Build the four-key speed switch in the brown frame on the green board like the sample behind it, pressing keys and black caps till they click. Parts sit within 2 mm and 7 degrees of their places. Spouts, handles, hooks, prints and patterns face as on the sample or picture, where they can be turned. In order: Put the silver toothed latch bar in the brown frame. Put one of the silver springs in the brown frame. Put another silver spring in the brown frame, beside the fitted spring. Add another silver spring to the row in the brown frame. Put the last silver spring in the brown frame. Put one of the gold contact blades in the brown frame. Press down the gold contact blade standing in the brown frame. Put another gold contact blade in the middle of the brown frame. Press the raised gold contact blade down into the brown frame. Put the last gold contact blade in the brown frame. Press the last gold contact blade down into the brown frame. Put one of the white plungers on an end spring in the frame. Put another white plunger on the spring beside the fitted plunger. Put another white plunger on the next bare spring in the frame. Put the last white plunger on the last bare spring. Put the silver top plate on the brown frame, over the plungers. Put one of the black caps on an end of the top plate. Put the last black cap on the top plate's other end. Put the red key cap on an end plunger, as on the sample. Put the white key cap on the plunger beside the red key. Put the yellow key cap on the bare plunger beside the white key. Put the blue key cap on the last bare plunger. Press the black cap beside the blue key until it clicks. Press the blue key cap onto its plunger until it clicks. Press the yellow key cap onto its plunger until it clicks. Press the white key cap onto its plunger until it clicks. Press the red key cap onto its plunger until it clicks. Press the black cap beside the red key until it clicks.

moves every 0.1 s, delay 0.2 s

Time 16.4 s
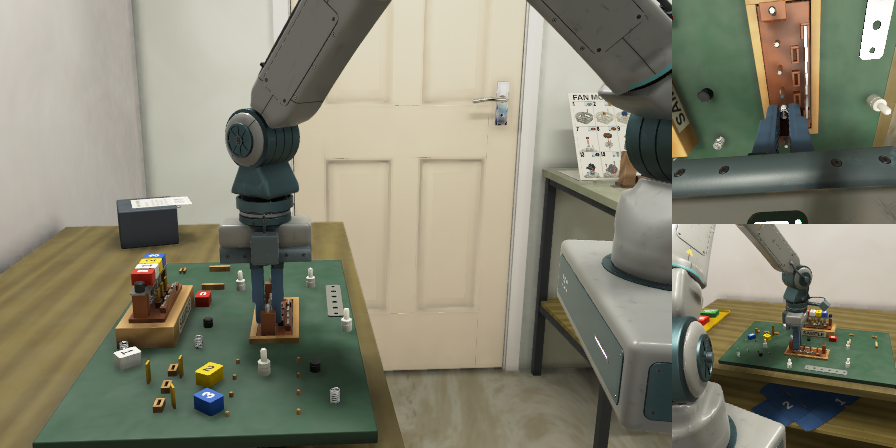C514 R478583443501600501600499507010e530461410

R500499500
R500494500
R499487500
R495477497
R488472493
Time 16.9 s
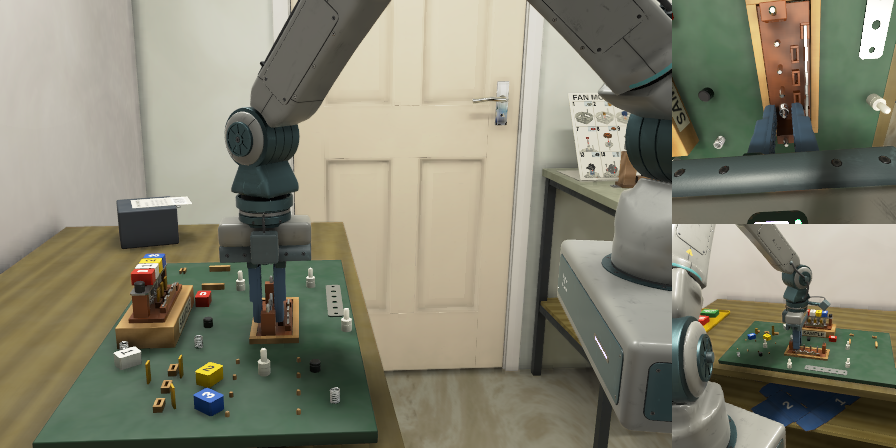C514 R477582443501600501600499506016e530461410

R474479485
R463491479
R461505478
R467514482500500500506
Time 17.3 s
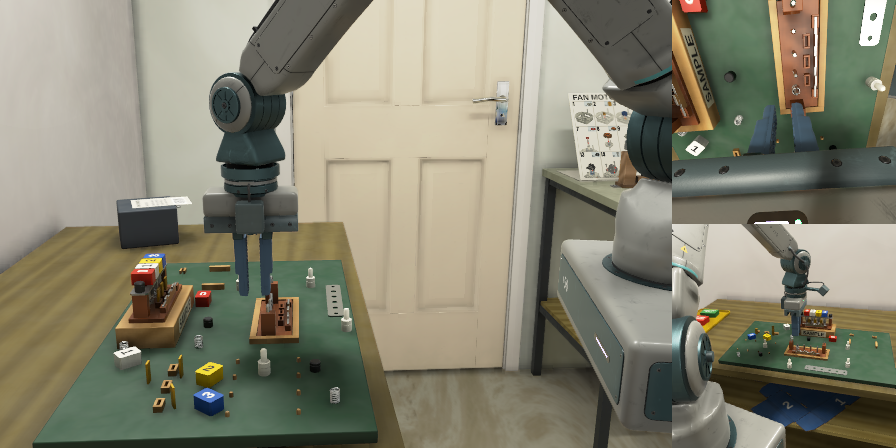C514 R472572440501600501600499506016e533459408

R480517489
R490514495
R497507498
hold
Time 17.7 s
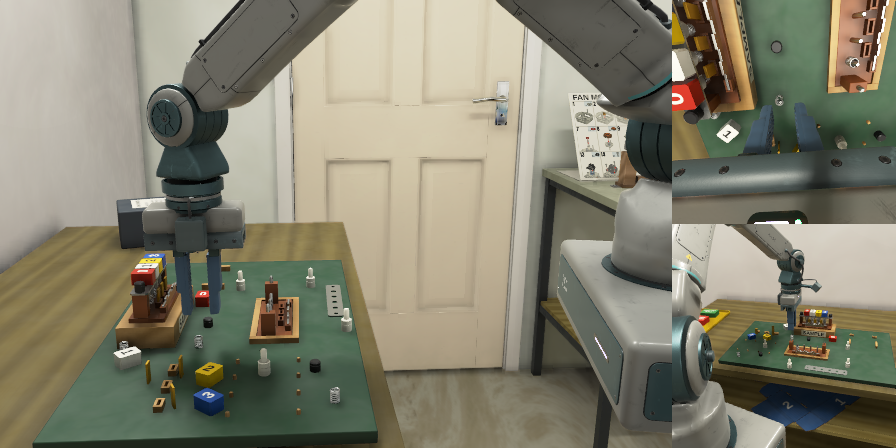C514 R458576432501600501600498507022e526468405

hold
R500500500
hold
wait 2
R500507501
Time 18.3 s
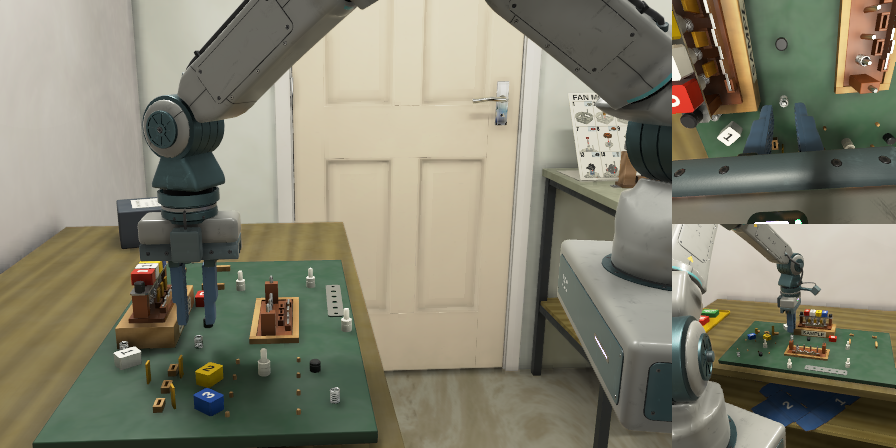C514 R457578432501600501600499507022e525470405

R500514501
R500515501
R501511500
R500506500499501501500
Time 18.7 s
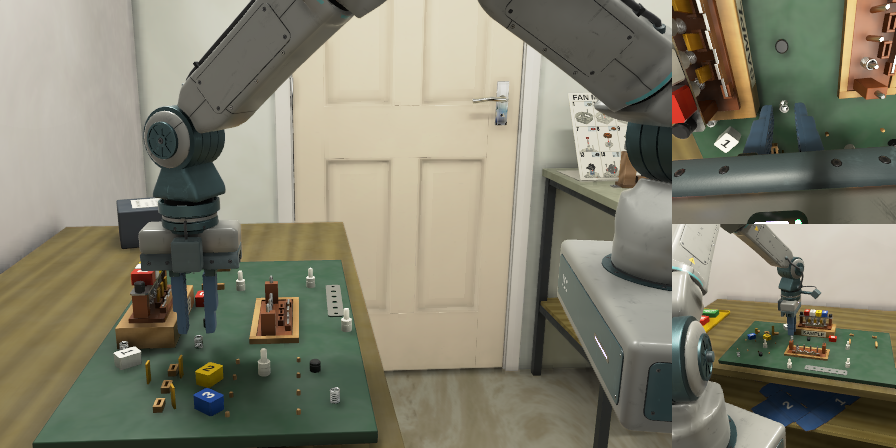C514 R457581432501600501600499507022e523471405

hold
R500500501500500500500
hold
R500500500500500500487
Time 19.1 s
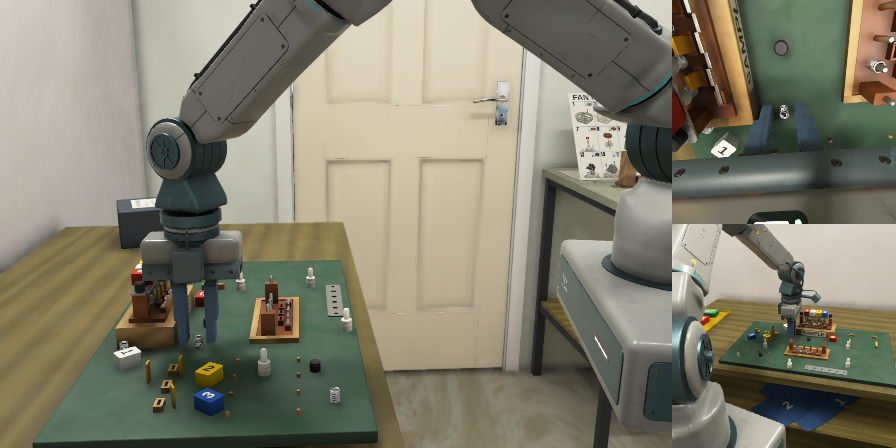C514 R457584432500600500600500506022e522473405

hold
hold
hold
hold
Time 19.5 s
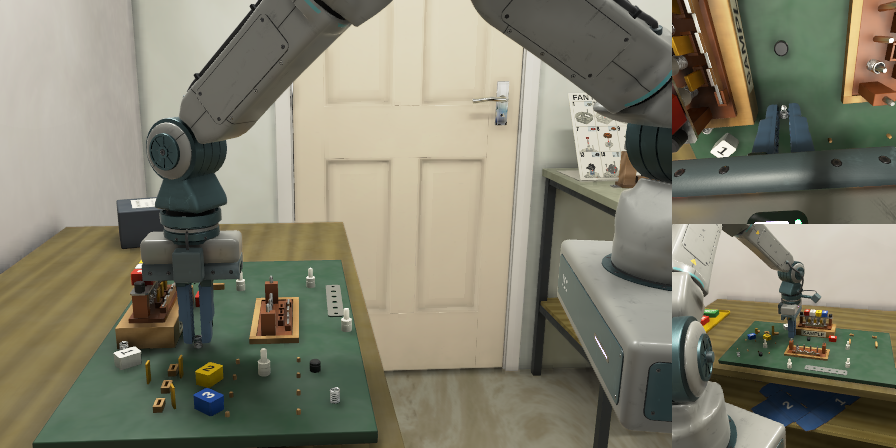C514 R457584432500600500600500506010e522473405

hold
R501495501
R504489503
R512484509e509486500
R520482517
R527481523
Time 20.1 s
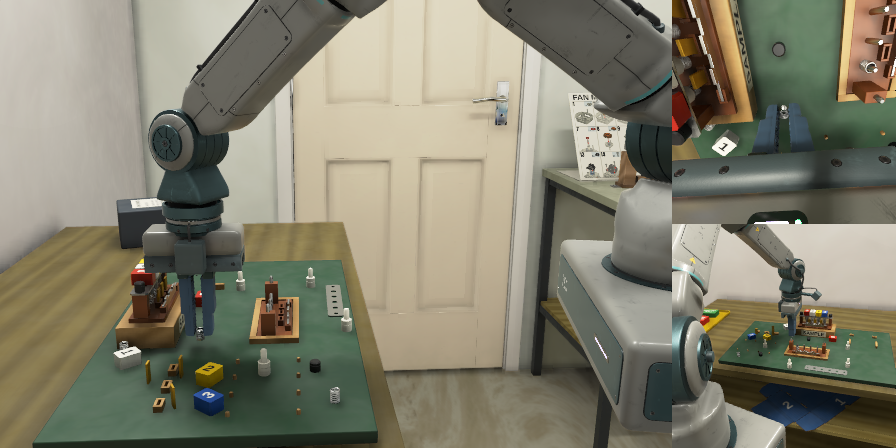C514 R458581433500600500600500506010e523471406

R532484528
R531490527
R527497523500499499500
R518504515
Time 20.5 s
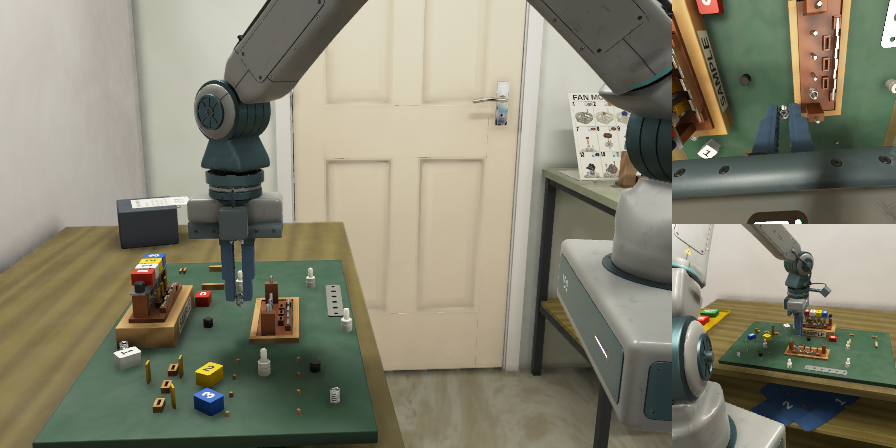C514 R470574443500600500600500506010e530461409

R509508508
R503506503
hold
hold
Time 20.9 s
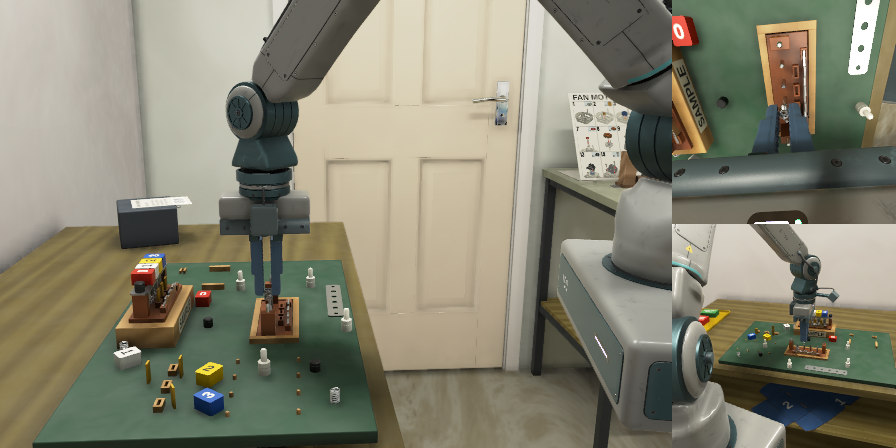C514 R477575449501600500600499507010e532458413

hold
R500501499
R500503499501501500500
R500506500
R500508500500500500500
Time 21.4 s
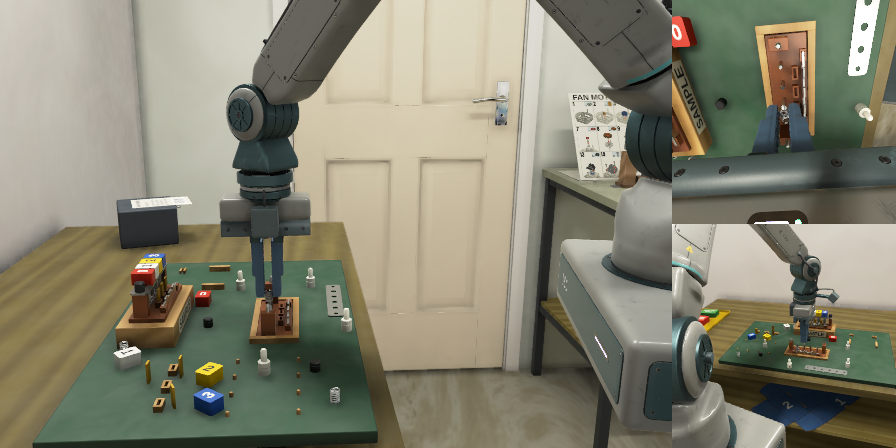C514 R477576449501600500600499507010e531458413

R500510500
R500511500
R500510500
R500508500
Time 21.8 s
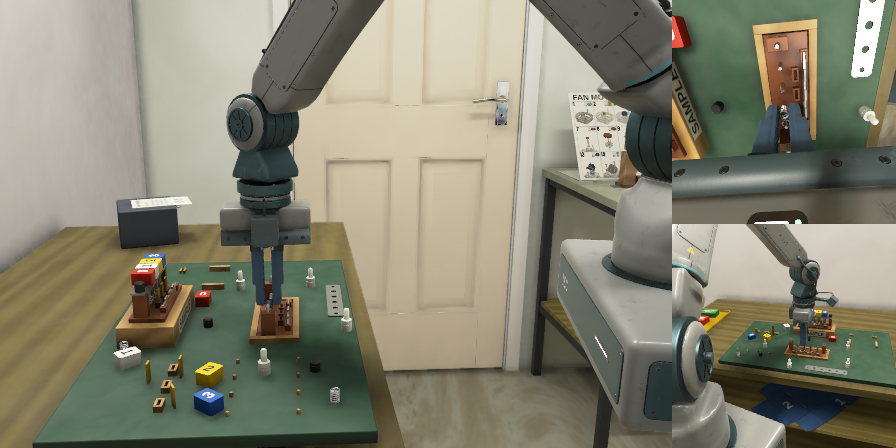C514 R477579449501600500600499506010e530460413

hold
hold
hold
R500500500500500500506
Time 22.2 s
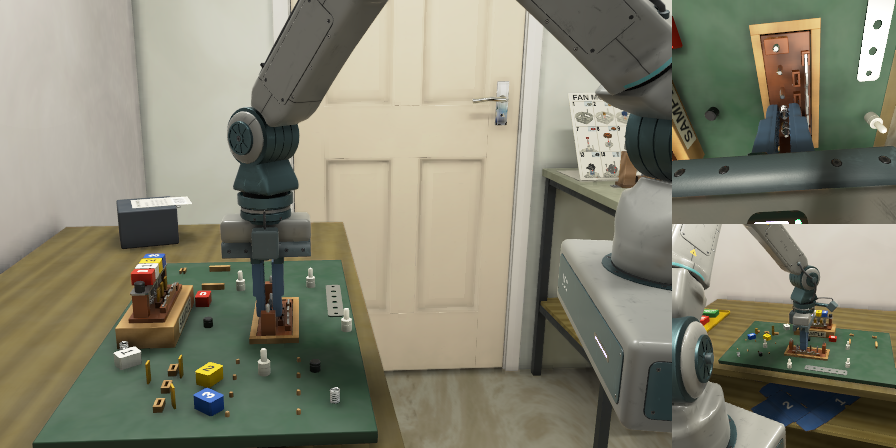C514 R477583449501600500600499506010e528461413

hold
hold
hold
R500497501
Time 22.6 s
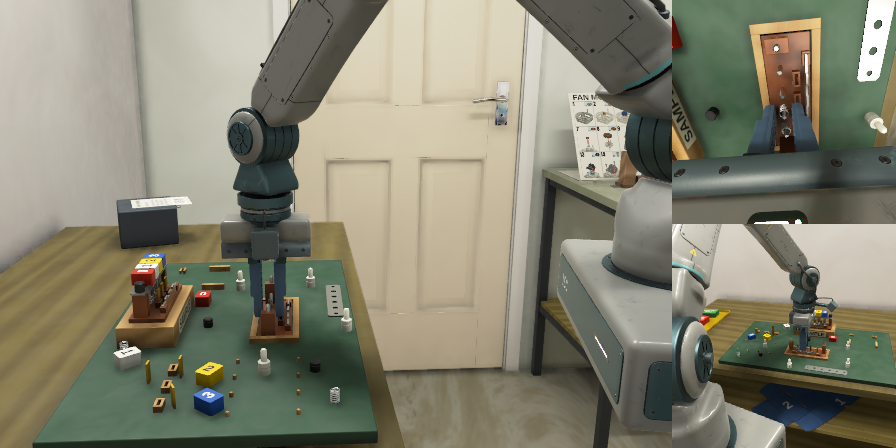C514 R477583449501600500600499506016e528461413

R500491500
R494483497
R485475492
R475471487
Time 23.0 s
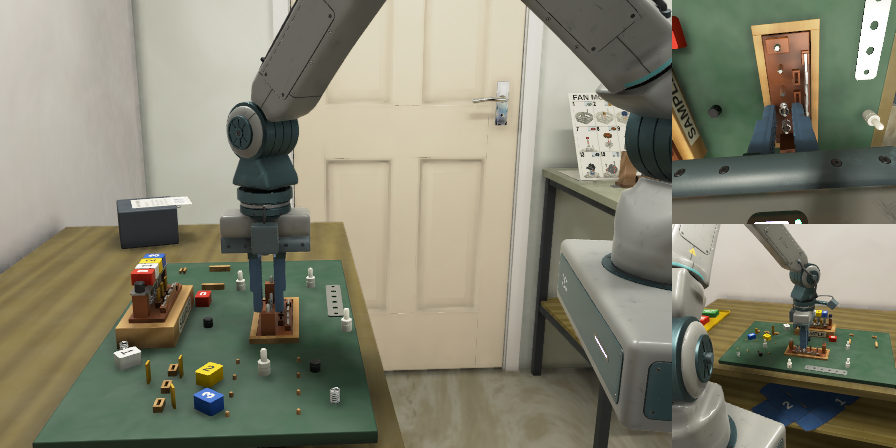C514 R477580449501600500600499506016e529461413

R466472482
R461476479
R458479479
R457483478500500501506e486521492
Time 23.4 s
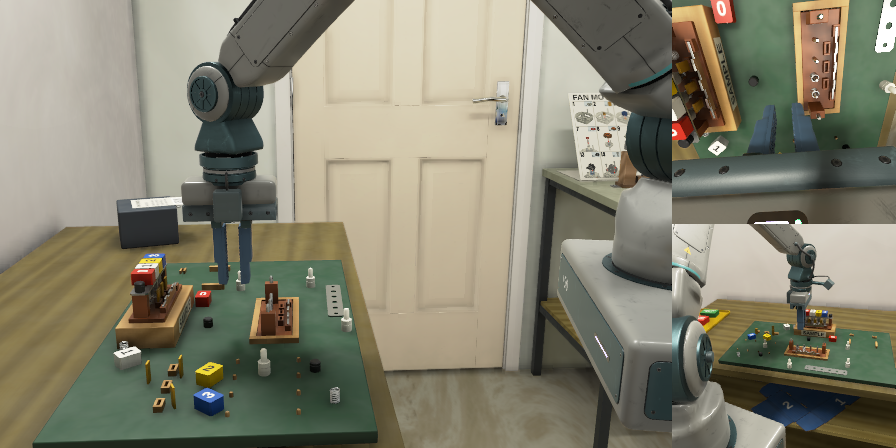C514 R465568442501600501600499506016e530460410

R456488478
R458498477
R461509480
R470522485499500500500
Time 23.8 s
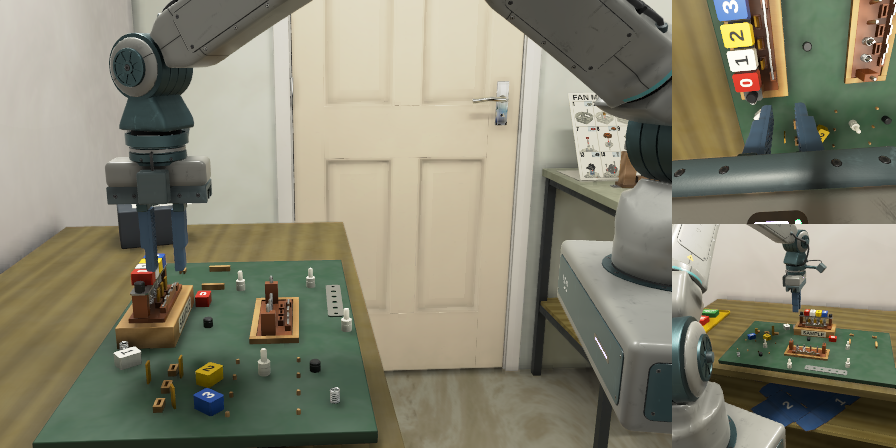C514 R446562433500600501600499506022e525469407

R484533492
R495532498
R499523499
R500512500
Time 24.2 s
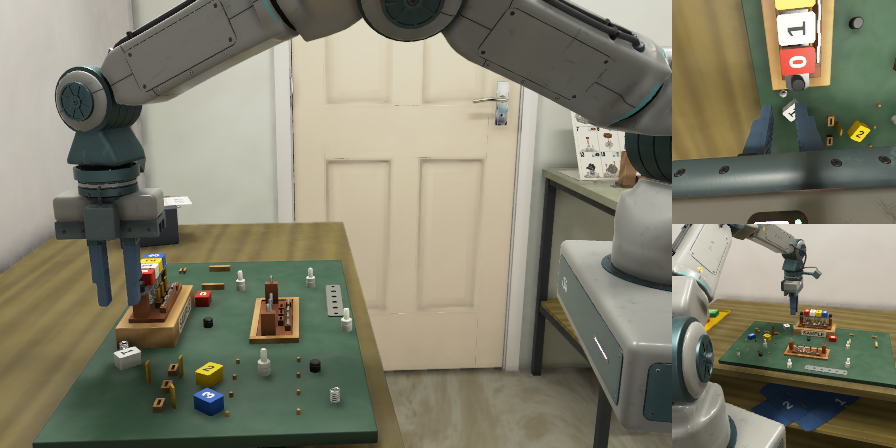C514 R436573428501600500600499506022e516482408

R500505501
hold
hold
hold
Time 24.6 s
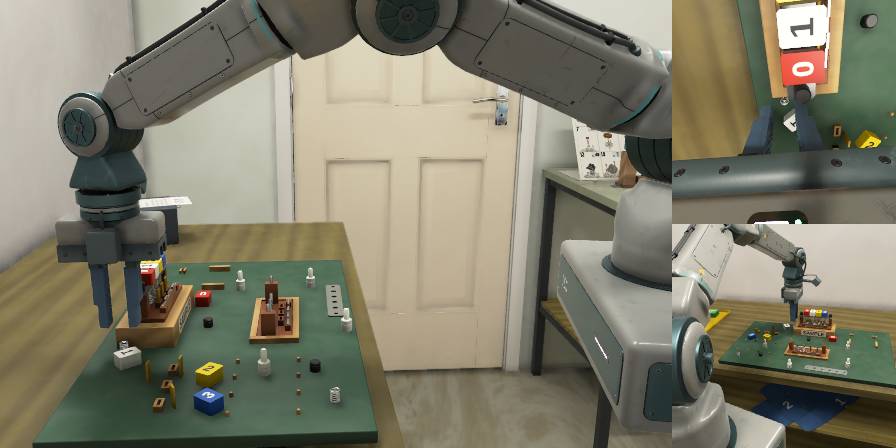C514 R436577428501600500600499506022e515486408

R500509500
R501518500
R501518500
R500512500
R500506501
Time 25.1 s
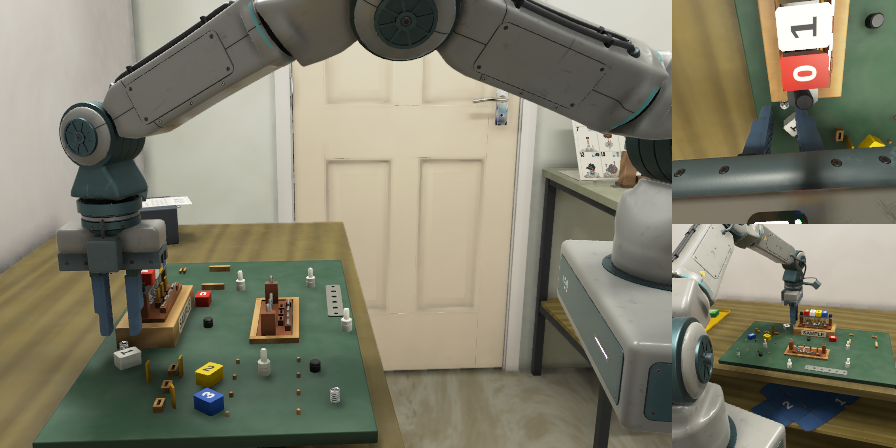C514 R436581428501600500600499506022e514487408

hold
hold
R500500500500500500487
hold
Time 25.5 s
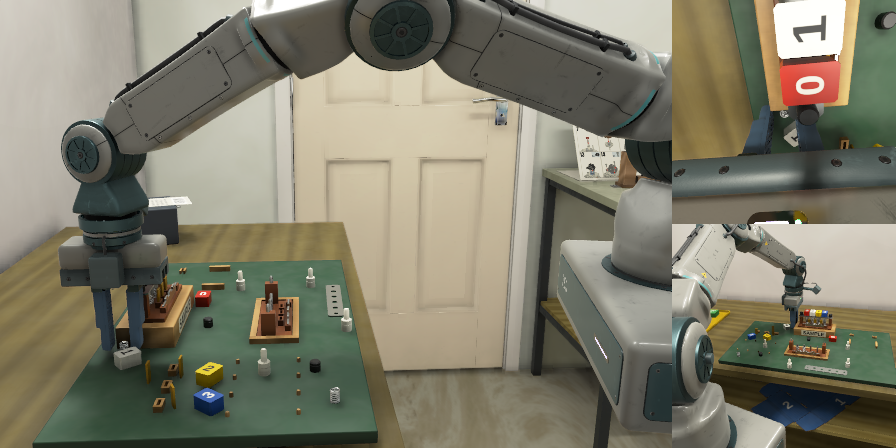C514 R436585428501600500600499506022e513489408

hold
hold
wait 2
R501493500
R501484500
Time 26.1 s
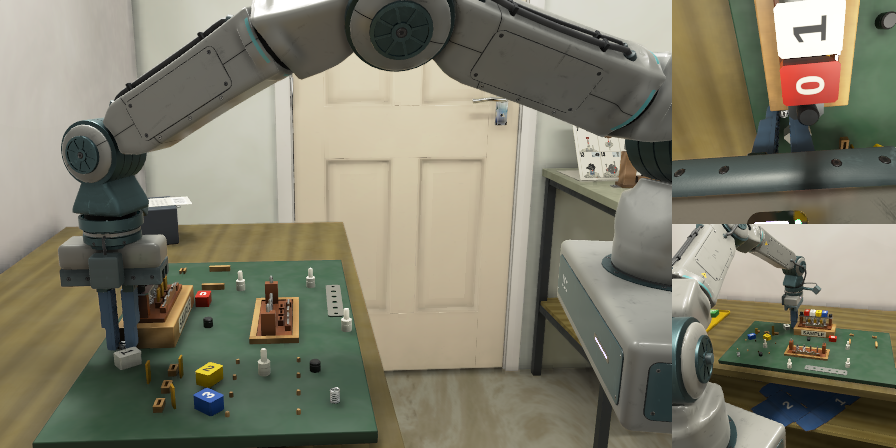C514 R436585428501600500600499506010e513489408

R500470500
R501461501
R507456505e513475497
R517460510e517470497
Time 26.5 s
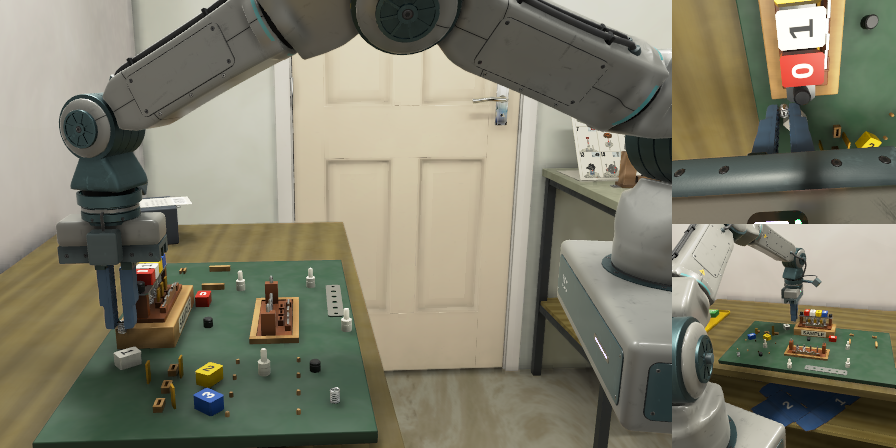C514 R436575428501600500600499506010e515485408

R529473518
R539488526
R544501530
R545509529
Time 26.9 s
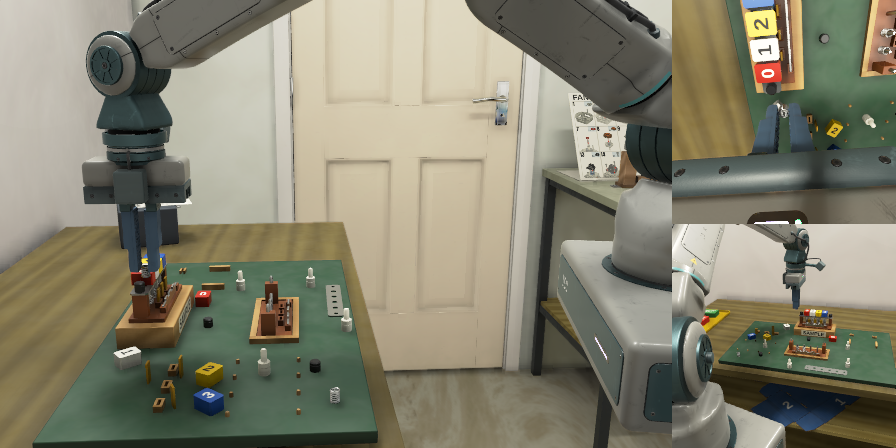C514 R445561434500600500600500506010e522473408

R544515528
R543519528501500500500
R539522526
R533522522
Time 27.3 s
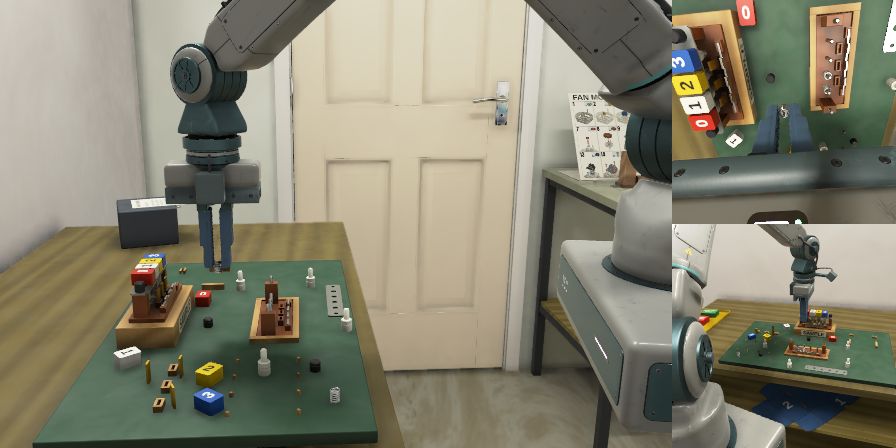C514 R464566446500600500600500506010e530461411

R521519514
R511515507
R504508502
R501502501
